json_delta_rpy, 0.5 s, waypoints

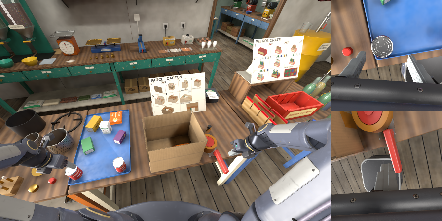R 372 -325 973, 17 26 -95, 0 -97 -26, 0. L 311 472 969, 20 -2 -98, -5 -100 1, 78. Base. Head 0 45. Camera 53 0 1594, 71 0 -71, 0 -100 0

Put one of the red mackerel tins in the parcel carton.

{"right": {"position": {"x": 0.0, "y": 0.3, "z": 0.1}, "rotation": {"roll": 0.0, "pitch": -0.1, "yaw": 0.0}}, "left": {"position": {"x": 12.2, "y": 10.0, "z": -75.2}}}
